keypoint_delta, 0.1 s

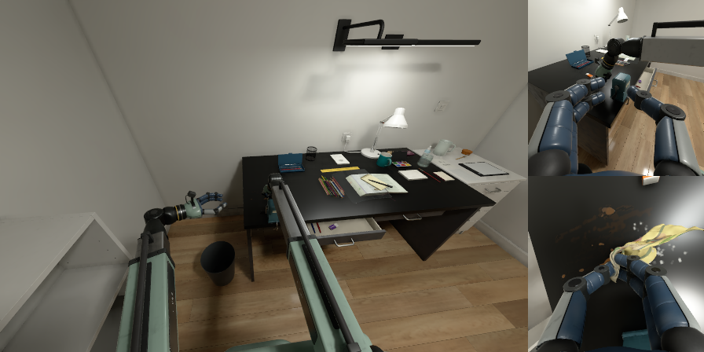R 31 758 807, -10 89 44, 97 18 -15, 0, tips 0 -7 146, 12 6 148, -12 5 147. L -183 538 544, 82 17 54, 55 0 -84, 30, tips 0 24 146, 12 -23 146, -12 -23 146. Camera 1535, 0 60 80, 100 0 0

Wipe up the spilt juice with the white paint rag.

R491500500493499498493500498t500512494i500490495m500491496 L500500500503500496498500504t500501500i500500500m500500500
